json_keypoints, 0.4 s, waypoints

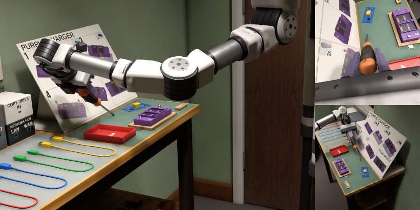R 782 58 109, -22 -69 -69, -95 31 0, 34. Camera 293 1515 518, 18 -94 -29, -98 -18 -5
{"arm": {"points": [809.4, 140.1, 191.5, 808.1, 49.3, 108.6, 756.8, 66.1, 108.6]}}

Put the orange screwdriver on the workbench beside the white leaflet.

{"arm": {"points": [819.2, 167.2, 130.6, 813.5, 79.2, 46.3, 771.7, 92.8, 46.4]}}
